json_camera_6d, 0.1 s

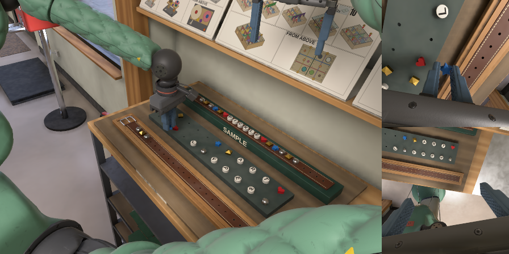R 176 -160 594, -1 80 59, 88 29 -37, 110. L -69 -8 1020, 0 80 60, -64 46 -62, 18. Camera 683, 1 -80 -59
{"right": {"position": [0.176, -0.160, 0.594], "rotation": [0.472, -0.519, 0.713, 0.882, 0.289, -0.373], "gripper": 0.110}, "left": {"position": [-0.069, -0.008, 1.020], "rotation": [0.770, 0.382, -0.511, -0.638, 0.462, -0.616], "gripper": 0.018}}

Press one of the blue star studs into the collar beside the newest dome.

{"right": {"position": [0.177, -0.159, 0.593], "rotation": [0.472, -0.519, 0.712, 0.882, 0.288, -0.374], "gripper": 0.110}, "left": {"position": [-0.102, 0.002, 1.007], "rotation": [0.705, 0.426, -0.567, -0.709, 0.413, -0.572], "gripper": 0.000}}
